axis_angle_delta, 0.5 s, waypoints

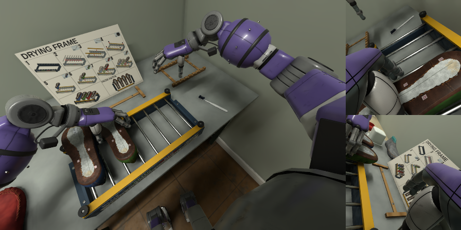R 544 -180 192, 9 25 -97, 33 91 26, 93, tips 15 -7 125, 21 101 125, 4 101 125, -13 101 121. L 397 94 119, -10 -4 -99, -25 97 -1, 94, tips 15 8 124, 21 -100 126, 4 -102 125, -12 -102 122. Base. Head -23 57. Camera 133 -27 541, 50 -21 -84, -39 -92 0

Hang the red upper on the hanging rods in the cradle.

right position: 0.1 0.0 0.1; gripper: 9.4; thumb: 0.0 0.0 0.0; index: 0.0 0.1 0.0; middle: 0.0 0.0 0.0; ring: 0.0 0.1 0.0
left position: 0.0 0.0 6.1; gripper: 9.4; thumb: 0.0 0.1 0.0; index: 0.0 -0.2 -0.1; middle: 0.0 0.0 0.0; ring: -0.1 0.0 0.0
base: -0.1 0.0 0.0
